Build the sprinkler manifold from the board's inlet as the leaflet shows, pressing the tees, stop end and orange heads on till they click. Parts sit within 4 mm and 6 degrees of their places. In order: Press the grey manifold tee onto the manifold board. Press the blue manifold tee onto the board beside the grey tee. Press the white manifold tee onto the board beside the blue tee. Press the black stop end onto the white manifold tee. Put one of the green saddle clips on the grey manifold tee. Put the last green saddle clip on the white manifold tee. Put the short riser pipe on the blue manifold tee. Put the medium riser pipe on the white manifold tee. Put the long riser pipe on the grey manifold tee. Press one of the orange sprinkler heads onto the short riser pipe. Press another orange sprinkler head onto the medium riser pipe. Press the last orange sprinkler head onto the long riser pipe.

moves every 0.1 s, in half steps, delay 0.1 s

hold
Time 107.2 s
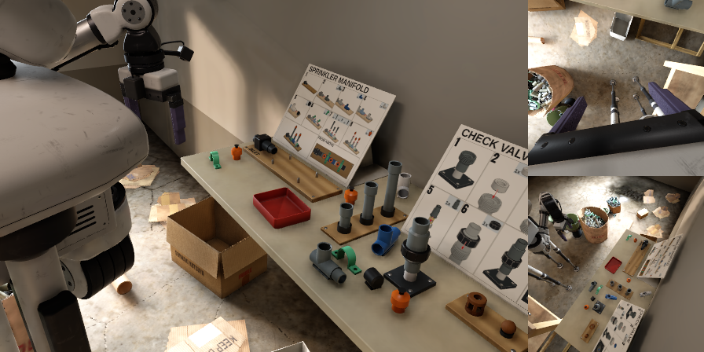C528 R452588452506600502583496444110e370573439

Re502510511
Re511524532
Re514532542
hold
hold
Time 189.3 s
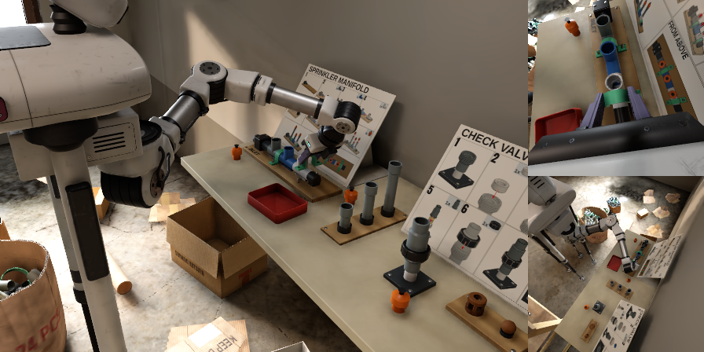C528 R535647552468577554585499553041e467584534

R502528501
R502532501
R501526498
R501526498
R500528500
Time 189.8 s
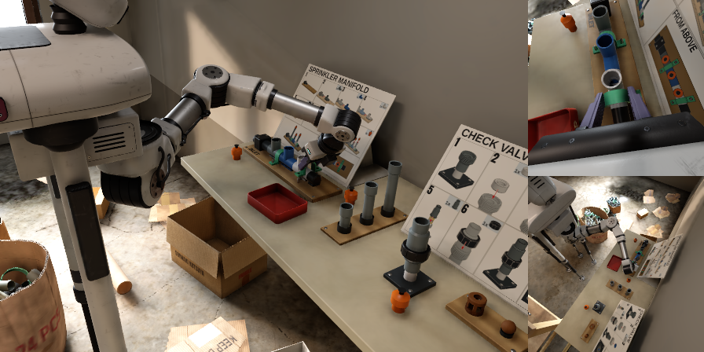C528 R536654551467577555585498553041e468588534

R500526500
R500520500502500501510
R501512498500500500509
hold
hold
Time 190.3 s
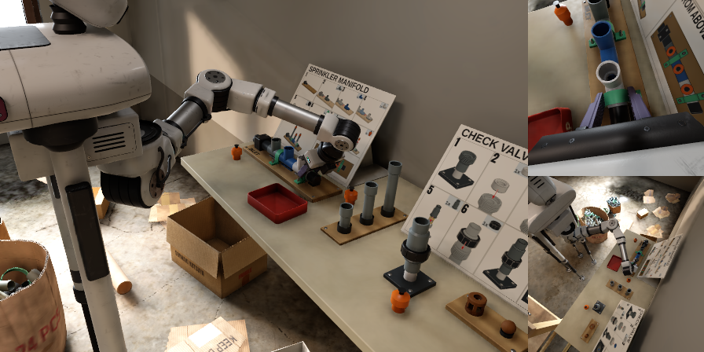C528 R536658551467577555585498553041e469590534

hold
hold
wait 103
R505482491500502500500
R512460479501504498515
R518436458501516498500
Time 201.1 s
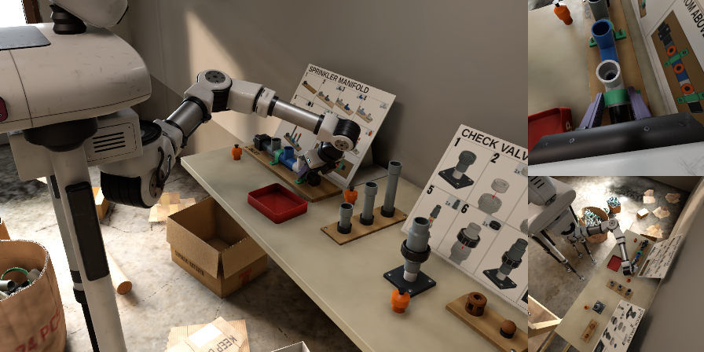C528 R537655550468577555586498552050e469588534

R516438446502526501500
R515452444502532501500
R513464443502536501500
R510470446502536501500
R509476448500536500500
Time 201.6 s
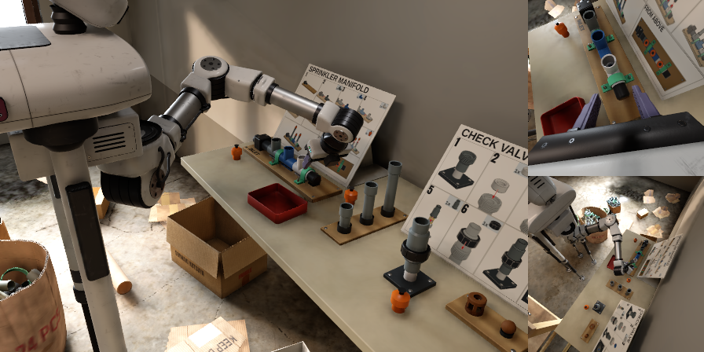C528 R540643536484576563596498528057e467579531

R509480448500536500500
R510484446502536501500
R510486446502536501500
R510488444500538500500
R508490443500538500500e493510506
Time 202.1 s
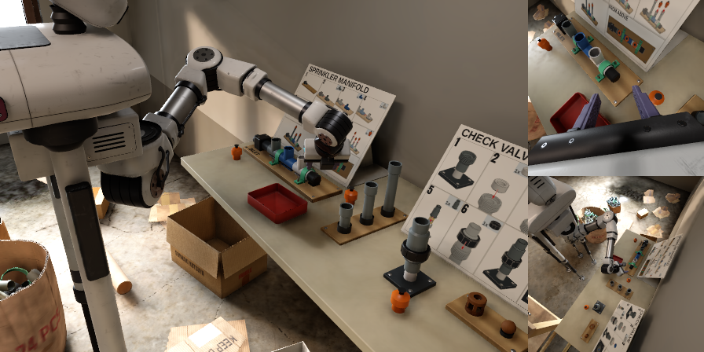C528 R543638522506575566600498494057e464574530

R508494443500536500500e498528512
R510498444500536500500e501522509
R511498442502536501500e501506503
R510500440502536501500
R510506440500536500500
